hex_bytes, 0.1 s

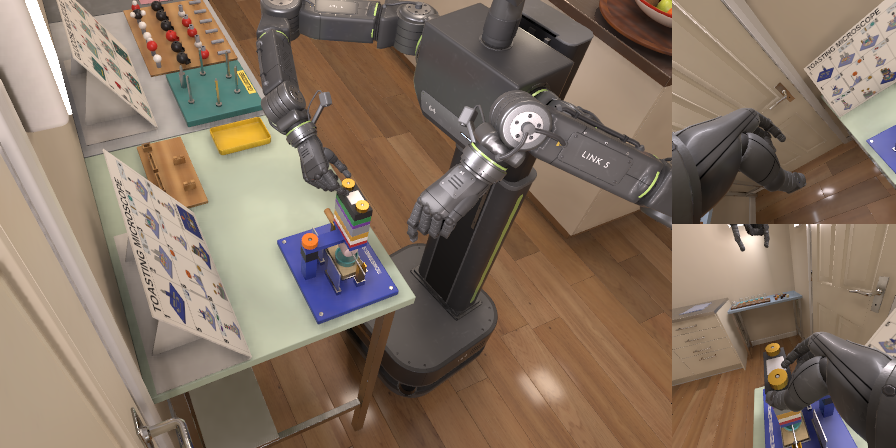R 72 801 790, 76 65 -7, -9 0 -100, 23, tips 12 16 105, 13 65 105, 6 37 62, -9 34 55, -18 33 49. L 183 626 530, 0 100 0, 84 0 55, 33, tips 13 -8 105, 12 -70 105, 5 -37 62, -9 -34 56, -18 -33 50. Base. Camera 1046, 5 76 64, 100 -6 0

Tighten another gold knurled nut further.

7FF8077F88AD81377FB438008008008008008008008008008008008008008008008027FA802800800800984800800800800800800800800800800800800800800800800800800
